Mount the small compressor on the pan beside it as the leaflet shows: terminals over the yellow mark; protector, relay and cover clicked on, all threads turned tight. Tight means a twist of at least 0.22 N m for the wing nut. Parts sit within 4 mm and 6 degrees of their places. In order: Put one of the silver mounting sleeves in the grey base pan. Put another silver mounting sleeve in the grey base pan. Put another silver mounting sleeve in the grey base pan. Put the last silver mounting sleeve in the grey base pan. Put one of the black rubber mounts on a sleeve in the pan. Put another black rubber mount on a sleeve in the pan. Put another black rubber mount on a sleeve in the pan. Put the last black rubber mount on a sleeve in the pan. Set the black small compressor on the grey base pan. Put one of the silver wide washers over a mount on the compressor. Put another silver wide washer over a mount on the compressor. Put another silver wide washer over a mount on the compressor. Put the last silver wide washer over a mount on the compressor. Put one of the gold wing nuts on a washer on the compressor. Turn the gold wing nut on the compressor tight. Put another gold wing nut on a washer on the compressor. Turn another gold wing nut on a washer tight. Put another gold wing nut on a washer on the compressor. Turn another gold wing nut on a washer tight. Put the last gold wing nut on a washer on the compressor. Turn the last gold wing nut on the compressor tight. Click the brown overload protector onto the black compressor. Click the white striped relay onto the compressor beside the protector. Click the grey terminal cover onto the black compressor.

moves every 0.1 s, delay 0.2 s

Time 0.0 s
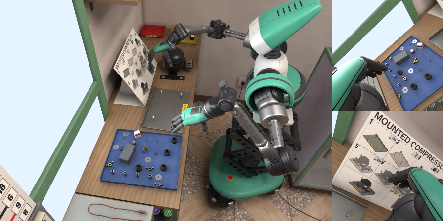C547 R495706528499600500403499525096t515488623i521606624m504606625r487607622l472604602e575686580 L527686396501600500597499475096t515512623i521394624m504394625r487393622l472396602e605696367

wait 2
R501501500498500500500
R502503499495501499500
R503505498492501499500e504502508
R505506497488502498500e506501511
R507508497484503497500e509502515
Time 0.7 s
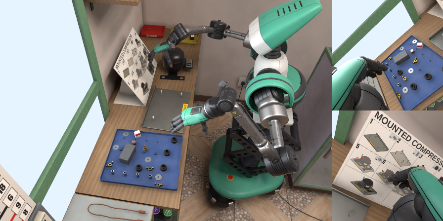C547 R495707527500600496403501526096t515488623i521606624m504606625r487607622l472604602e576686581 L527686396501600500597499475096t515512623i521394624m504394625r487393622l472396602e605696367

R509509495480504496500e511504517
R511509495477505495500e513506519
R514507494474507494500e516507522
R517504494470509492500e518507524
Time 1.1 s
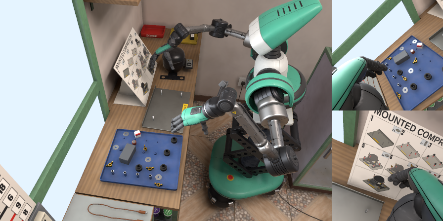C547 R497710525503597477405510528096t515488623i521606624m504606625r487607622l472604602e579687586 L527686396501600500597499475096t515512623i521394624m504394625r487393622l472396602e605696367

R519501494467511490500e522507526
R520496493463513487500e524507526
R521489492460516485500e526505525
R520480488456518482500e527504524
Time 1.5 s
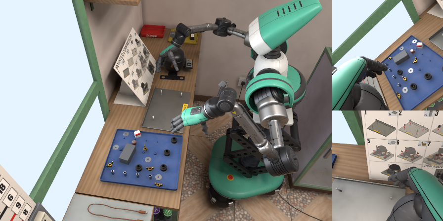C547 R505711520508576436412535531096t515488623i521606624m504606625r487607622l472604602e586690596 L527686396501600500597499475096t515512623i521394624m504394625r487393622l472396602e605696367

R517466483452520480500e525499520 L501499500
R511456478449521478500e520496515
R506448476448522476500e514492510
R502446479448521473500e510490507
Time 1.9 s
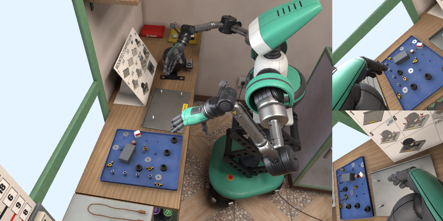C547 R512700513499523403432572517096t515488623i521606624m504606625r487607622l472604602e596691605 L527686396501600500597499475096t515512623i521394624m504394625r487393622l472396602e605696367

R499446486447519470500e507489505
R495450495446518467500e506488504
R492459506445518463500e507489504
R488466518443519461500
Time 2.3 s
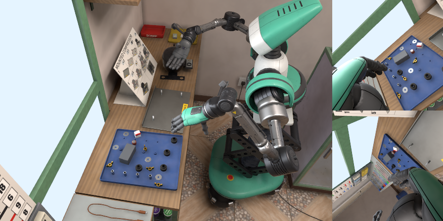C547 R512676506468459414464589471096t515488623i521606624m504606625r487607622l472604602e600687608 L527686396501600500597499475096t515512623i521394624m504394625r487393622l472396602e605696367

R484473533440520460500
R478481552438522461500
R475489570438525463500
R477498583439527467500e518496509
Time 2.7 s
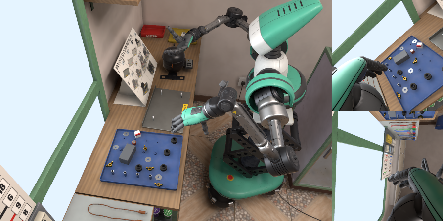C547 R504663518422444473491553416096t515488623i521606624m504606625r487607622l472604602e604682610 L527686396501600500597499475096t515512623i521394624m504394625r487393622l472396602e605696367

R484507586441528470500
R493516584444528473500
R503525578446529474500e519499508
R512532571449529476500e519497507
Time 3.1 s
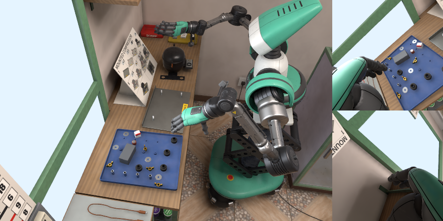C547 R495665553407491537465483408096t515488623i521606624m504606625r487607622l472604602e610681613 L527686396501600500597499475096t515512623i521394624m504394625r487393622l472396602e605696367

R520535561452529477500
R526537551456528478500
R530534540461526480500
R533532531466523481500
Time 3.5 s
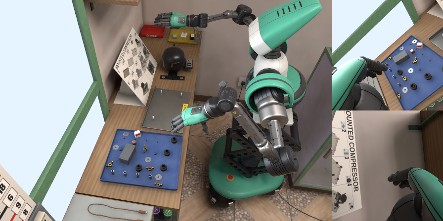C547 R501681581434553553425452455096t515488623i521606624m504606625r487607622l472604602e618681616 L527686396501600500597499475096t515512623i521394624m504394625r487393622l472396602e605696367

R533527524471520481500
R532523518476516482500e514497503
R530518513479512484500
R528514508482509486500
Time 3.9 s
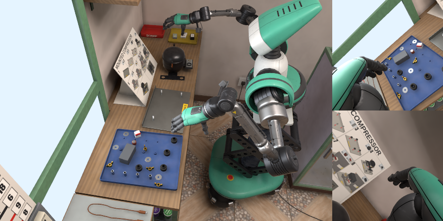C547 R515695592467588535407464502096t515488623i521606624m504606625r487607622l472604602e624682618 L527686396501600500597499475096t515512623i521394624m504394625r487393622l472396602e605696367

R525511505484507487500
R522508503486506489500
R519506502488504491500
R516504500490503493500
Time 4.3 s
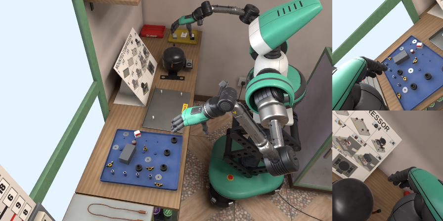C547 R527701594488598515403486519096t515488623i521606624m504606625r487607622l472604602e630681619 L527686396501600500597499475096t515512623i521394624m504394625r487393622l472396602e605696367

R513503500492502494500
R509501499495502495500
R506500499497501497500
hold
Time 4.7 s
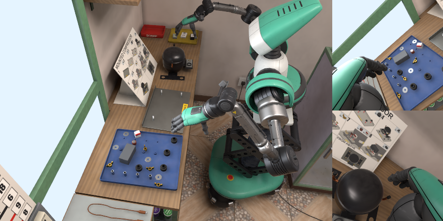C547 R533703594498600502403498525096t515488623i521606624m504606625r487607622l472604602e633682620 L527686396501600500597499475096t515512623i521394624m504394625r487393622l472396602e605696367

R501500500
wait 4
L500500500
L499501501
L498502502501500500500
L497503503502500500500e497503501
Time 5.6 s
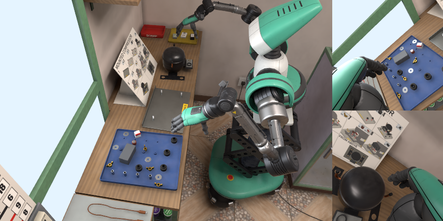C547 R535703594500600500403500525096t515488623i521606624m504606625r487607622l472604602e633682620 L527686396501600500597499475096t515512623i521394624m504394625r487393622l472396602e605696367

L496504504502500500500e496504501
L494505505503500499500e495505501
L493506507503500499500e495505501
L493507508503500499500e493507502
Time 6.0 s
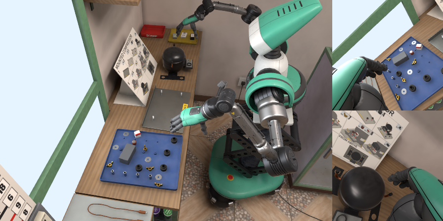C547 R535703594500600500403500525096t515488623i521606624m504606625r487607622l472604602e633682620 L526687397501600502597500474096t515512623i521394624m504394625r487393622l472396602e604697368

L492508510503500500500e491508503
L491508511504501500500e493506502
L490508513504501499500e492507502
L490509515504501499500e490507503
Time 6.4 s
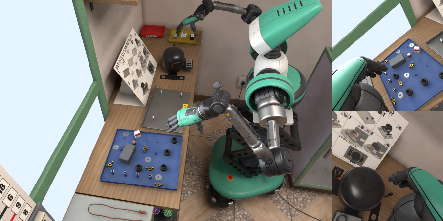C547 R534703594500600500403500525096t515488623i521606624m504606625r487607622l472604602e633682620 L523690400502600506597500474096t515512623i521394624m504394625r487393622l472396602e601699368

L489507517504501500500e488507504
L489509518504501499500e488507504
L488507520504502499500e487506504
L488507522504502499500e485505505
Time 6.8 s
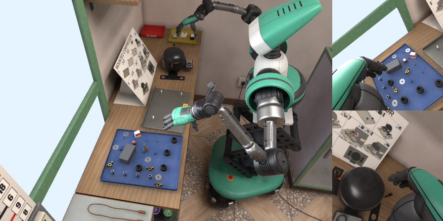C547 R534703594500600500403500525096t515488623i521606624m504606625r487607622l472604602e633682620 L519693406503599511596500473096t515512623i521394624m504394625r487393622l472396602e598701369

L488506524503502499500e485504505
L488506525502502500500e484503506
L489505526502502500500e484502506
L489505527502502500500e484501506
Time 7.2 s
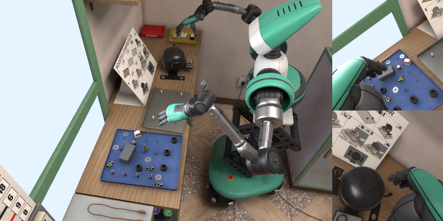C547 R534703594500600500403500525096t515488623i521606624m504606625r487607622l472604602e633682620 L514697415505599516595500470096t515512623i521394624m504394625r487393622l472396602e592703371

L490504527502502500500e484499506
L490503527501502500500e485499506
L491502526500502500500e485497506
L492502526e484495507
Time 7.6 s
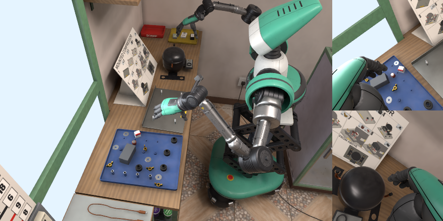C547 R535703594500600500403500525096t515488623i521606624m504606625r487607622l472604602e633682620 L509699426506598518594500467096t515512623i521394624m504394625r487393622l472396602e585702373

L492502525499501500500
L493502524499501501500e485493507
L493501521498501501500e488491505
L494502519498500501500e490489504
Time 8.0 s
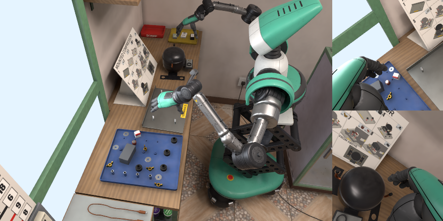C547 R535703594500600500403500525096t515488623i521606624m504606625r487607622l472604602e633682620 L506700435507598517594499465096t515512623i521394624m504394625r487393622l472396602e579700376

L494501517498500501500e492487503
L495502515498499501500e493487503
L495501513497499501500e493487503
L495502510497498502500e495487502
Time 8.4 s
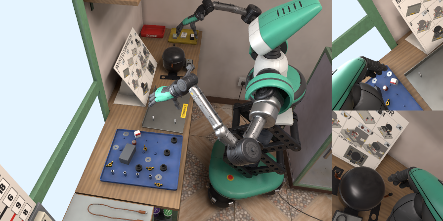C547 R534703594500600500403500525096t515488623i521606624m504606625r487607622l472604602e633682620 L503700445506599513593499464096t515512623i521394624m504394625r487393622l472396602e574696378

L495501508497498502500e497487501
L496502506497498502500e498488501
L496501505497498501500e498488501
L497502503497498501500e499488501
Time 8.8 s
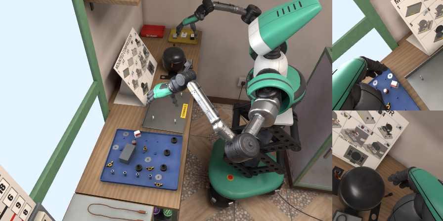C547 R534703594500600500403500525096t515488623i521606624m504606625r487607622l472604602e633682620 L501701449504600509594499466096t515512623i521394624m504394625r487393622l472396602e572691379

L496501502498498501500
L496502500498498501500e500491500
L497502499498497501500e500491500
L497500498498497502500
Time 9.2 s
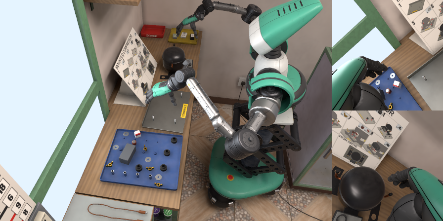C547 R534703594500600500403500525096t515488623i521606624m504606625r487607622l472604602e633681620 L499702450503600505595499469096t515512623i521394624m504394625r487393622l472396602e571687379

L497501499498498501500e500493500
L498501498498498501500e501492500
L498500498e502493498
L499501498499499501500e502496499
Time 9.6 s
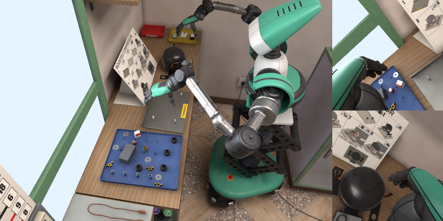C547 R534703594500600500403500525096t515488623i521606624m504606625r487607622l472604602e633682620 L498703450501600502596499472096t515512623i521394624m504394625r487393622l472396602e571684379

L498501498499499500500e500498500
Le500497500
L500500499500499500500
hold
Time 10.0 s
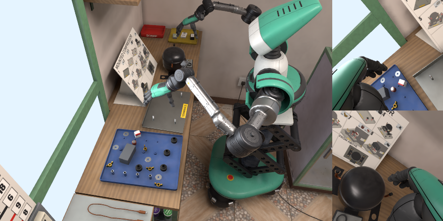C547 R534703594500600500403500525096t515488623i521606624m504606625r487607622l472604602e633682620 L497703449500600500597500474096t515512623i521394624m504394625r487393622l472396602e572682379

hold
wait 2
Lr500502500
Li501500500m501500500r500520501l501508504
Li502500500m502500500r501552487l503537506
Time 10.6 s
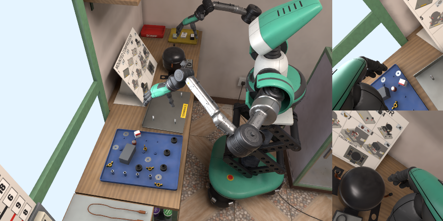C547 R534703594500600500403500525096t515488623i521606624m504606625r487607622l472604602e633682620 L497703449500600500597500475096t515512623i521394624m504394625r487393622l472396602e572682379

Lr502563458l507561486
Li502500500r502543447l506555457
Lr502515460l505528453
Lr501502486l501504471
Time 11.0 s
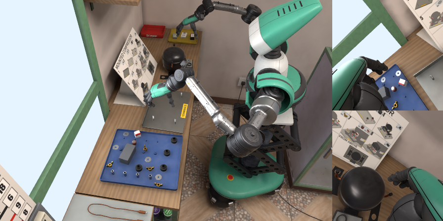C547 R535703594500600500403500525096t515488623i521606624m504606625r487607622l472604602e633682620 L497703449500600500597500475096t515512623i522395624m505394625r488431617l473419609e572682379

Lr500500498l500499491
L499501498t500498501i500506501m500503500r500500497l500499497
L496507488t500492501i500511501m500508500
L491516476t500489501i500514501m500512500l500500499
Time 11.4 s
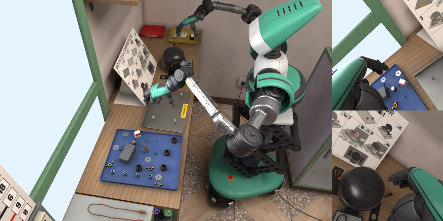C547 R535703594500600500403500525096t515488623i521606624m504606625r487607622l472604602e633682620 L497703449500600500597500475096t515512623i524395624m506394625r490460570l479461561e572682379

L487523465t500488501i500512500m500512500
L484527459t500488500i500511500m500512500
L484529456499500501500t500488500i500511500m500512500
L484530457t500488500i500511500m500512500
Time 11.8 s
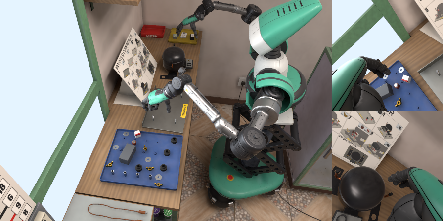C547 R535703594500600500403500525096t515488623i521606624m504606625r487607622l472604602e633682620 L493708441500600500597500475079t515501624i524409626m506405625r490460567l479461560e576684377

L484530457t500488500i500511500m500512500
L484531457t500489500i500505500m501511500
L484532458t500491500i500505500m501505500
L484533459t500498500m500504500
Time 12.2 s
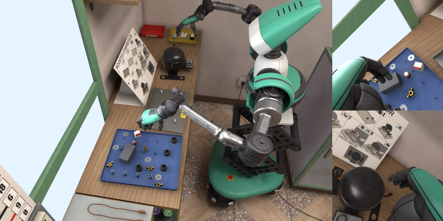C547 R535703594500600500403500525096t515488623i521606624m504606625r487607622l472604602e633682620 L488719426500600500597500475054t515489624i524421626m506418625r490460567l479461560e582686373

L485533459t500501500i500501500m500501500
L485534460t500496499i500504499m500505499r500500499l500500499
L485534460t500498500i500501500m500501500l501500500
L485533461t500495499i500502499m500502499
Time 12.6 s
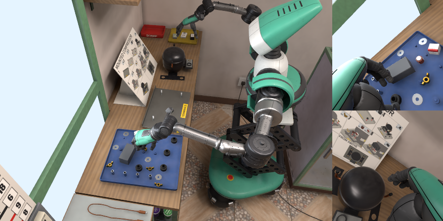C547 R534703594500600500403500525096t515488623i521606624m504606625r487607622l472604602e633682620 L480734407500600500597500474039t515481625i524427626m506427625r490460567l479461560e583688373

L487530465499500501500t500501500i500498500m500499500
L490525471t500501500
L494514483
hold
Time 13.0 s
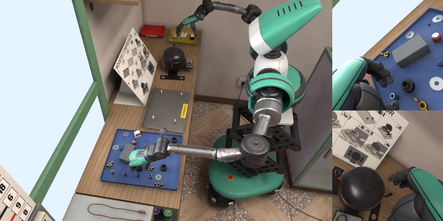C547 R534703594500600500403500525096t515488623i521606624m504606625r487607622l472604602e633682620 L474747392500600500597500474033t515477624i524429625m506429625r490460566l479461559e580690374

hold
hold
L500500500
L500501501t500498500i500502500m500502500
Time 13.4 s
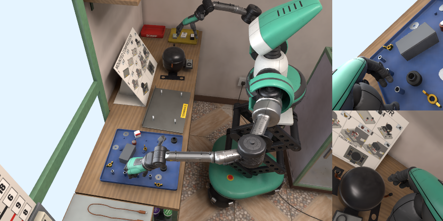C547 R535703594500600500403500525096t515488623i521606624m504606625r487607622l472604602e633682620 L473751388500600500597500474036t515479624i524428625m506428625r490460566l479461559e579691375

L498505504500501499500t500496500i500504500m500504500
L497510507t500496500
L497513506t500496500i500504500m500504500
L499514502t500497500i500504500m500504500
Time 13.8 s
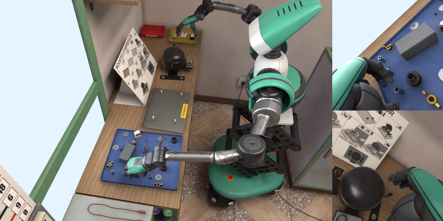C547 R535703594500600500403500525096t515488623i521606624m504606625r487607622l472604602e633682620 L472751388500600500597500474033t515477624i524429625m506430625r490460566l479461559e579691375

L500511500t500497500i500504500m500504500
L500508500t500497500i500504500m500504500
L500504500t500497500i500504500m500504500
Lt500496500i500504500m500504500
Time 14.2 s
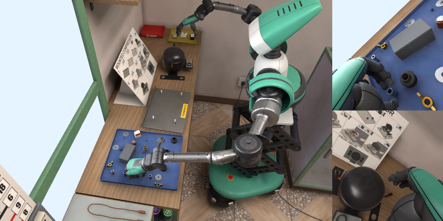C547 R534703594500600500403500525096t515488623i521606624m504606625r487607622l472604602e633682620 L472756390500600500596500473024t515473624i524434625m506434625r490460566l479461559e577692376

Li500504500m500504500
Lt499496500i500504500m500504500
Lt499496500i500504500m500504500
Lt500496500i500504500m500504500
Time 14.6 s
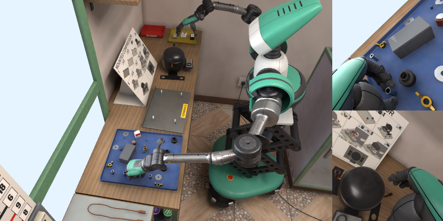C547 R534703594500600500403500525096t515488623i521606624m504606625r487607622l472604602e633682620 L472758390500600500596500473015t516469624i524439625m506440625r490460566l479461559e577692376

Lt500496500i500505500m500504500
Lt500496500i500505500m500504500
Lt500499500i500501500m499500500
Lt501495498i499502499m500501499r500500499l500500499
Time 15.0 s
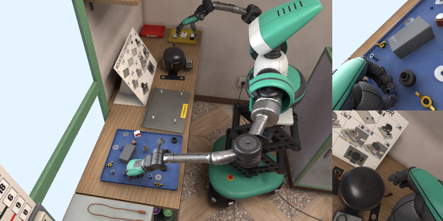C547 R534703594500600500403500525096t515488623i521606624m504606625r487607622l472604602e633682620 L472758390500600500596500473007t515465624i524443626m506444625r490460566l479461559e577692376

Lt501492497i499503498m500502498r500500497l500500497
L500498500t501493498
L500496501t501493498i499505498m500504499r500500497
L501488505r500500497l500500498
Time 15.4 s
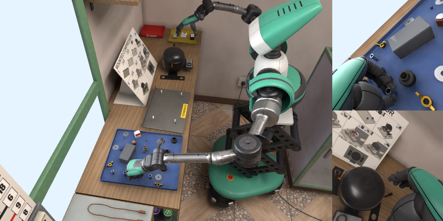C547 R534703594500600500403500525096t515488623i521606624m504606625r487607622l472604602e633682620 L472758390500600500596500473005t515464624i524444626m506445625r490460565l479461558e577692376

L502478511l500500498
L504469523501502500500t501495499i499504499m500503499r500500497l500499498
L507466535500503500500r500499498l500499498
L509470545500504500500t501494499e502493498
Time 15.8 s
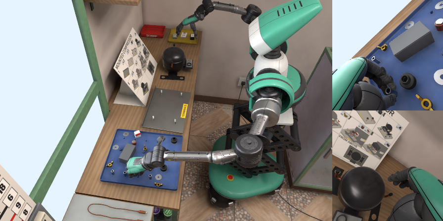C547 R534703594500600500403500525096t515488623i521606624m504606625r487607622l472604602e633682620 L472754391500600500596500473004t515464624i524444625m507446625r490460561l479461555e577691375

L509478551500504500500t501493498r500499499l500499498e498492500
L509486554501504499500i499504499r500499498e494495503
L510494556501504499500
L511498556500504499500i498505498r499499499
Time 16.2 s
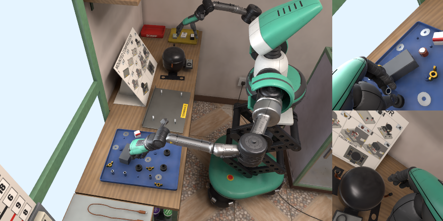C547 R535703594500600500403500525096t515488623i521606624m504606625r487607622l472604602e633682620 L475742408500600499595500469004t515464624i524444626m507446625r490459559l479460553e579689375

L511499556500504500500
L511499557500504500500
L510500557501504500500
L510500557501504500500
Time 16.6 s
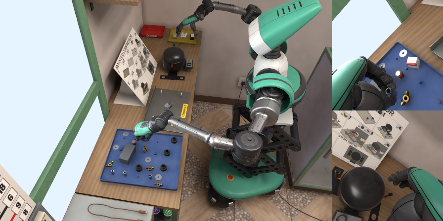C547 R534703594500600500403500525096t515488623i521606624m504606625r487607622l472604602e633682620 L479740427500600499593499464004t515464624i524444626m507446625r490458558l478459552e574688377

L511501556501503499500
L511500556500503500500
L511499557500504500500e476497522
L511499557500504500500e475496525
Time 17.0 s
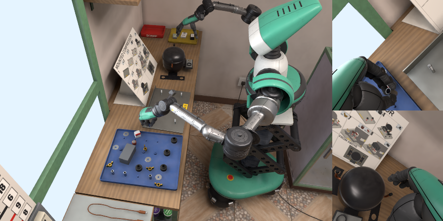C547 R534703594500600500403500525096t515488623i521606624m504606625r487607622l472604602e633682620 L483740453501600500591500459004t515464624i523444625m507446625r490458558l478459552e567689383

L510499556500504500500e475497528
L511501556500504500500e476500529
L511499556501504500500e476500533
L511500556500503500500e477500535
